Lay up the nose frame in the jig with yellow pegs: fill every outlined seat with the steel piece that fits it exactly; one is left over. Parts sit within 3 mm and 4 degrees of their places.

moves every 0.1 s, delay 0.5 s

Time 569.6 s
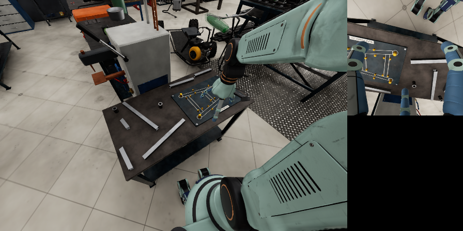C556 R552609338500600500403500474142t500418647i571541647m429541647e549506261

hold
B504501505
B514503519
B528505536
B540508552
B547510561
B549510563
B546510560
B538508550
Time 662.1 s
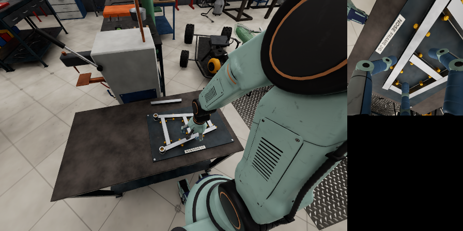C556 R530649321499600501459499591079t500473647i550529646m450530646e543511279

hold
hold
hold
hold
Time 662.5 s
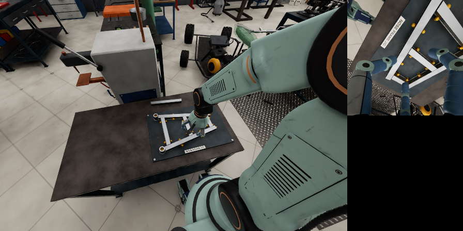C556 R530639321500600500459500591079t500473647i550529646m450530646e546508269

hold
hold
hold
hold
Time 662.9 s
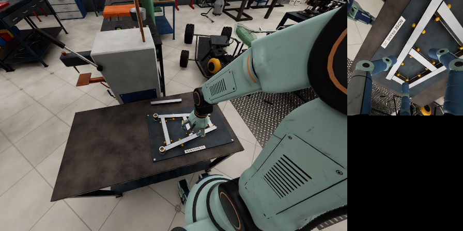C556 R530639321500600500459500591079t500473647i550529646m450530646e546508269

hold
hold
hold
hold
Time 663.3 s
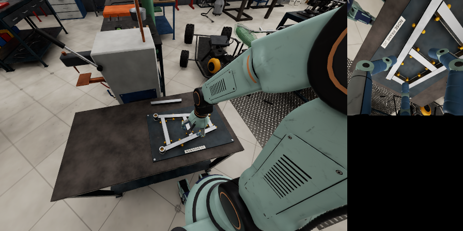C556 R530639321500600500459500591079t500473647i550529646m450530646e546508269

done
